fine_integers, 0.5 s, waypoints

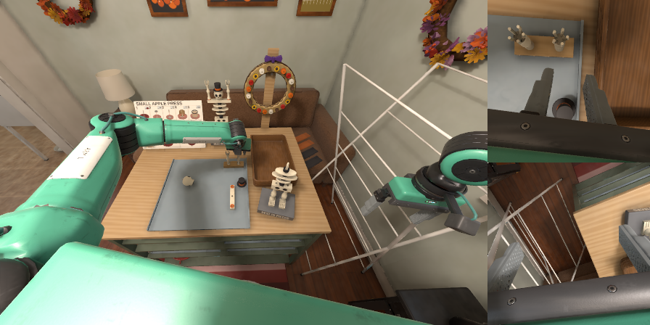R 389 -324 345, 0 0 -100, 0 100 0, 110. L 719 145 176, 43 4 -90, 9 -100 0, 35. Base. Head 11 47. Camera 134 14 745, 67 13 -73, 19 -98 0
38883,-32402,34470,14,-31394,-39,11000,71870,14532,17643,-30418,-1446,-6903,3478,0,0,0,1880,8196

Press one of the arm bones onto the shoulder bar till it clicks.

38869,-32410,34472,13,-31403,-27,11000,73138,16057,16345,-30057,-3100,-6790,3478,-1,1,1,1865,8197
